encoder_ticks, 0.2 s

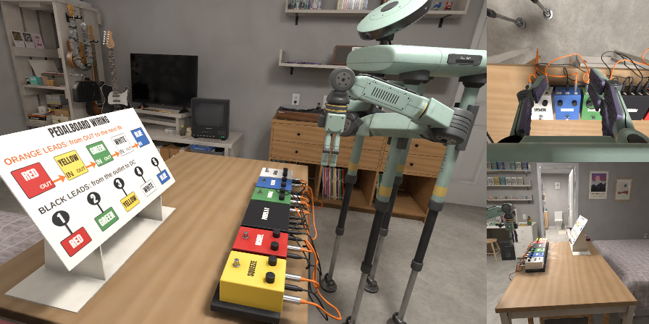R joints -119 97 62 128 -114 -106 1, 423 271 951, 2 -1 -100, 26 96 0, 70. Torso joints 600. Base. Camera 773 1084 1216, -9 -94 -33, -100 8 5
694,3150,2753,3506,755,843,2057,70,600,0,0,2048

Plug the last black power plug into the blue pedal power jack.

done
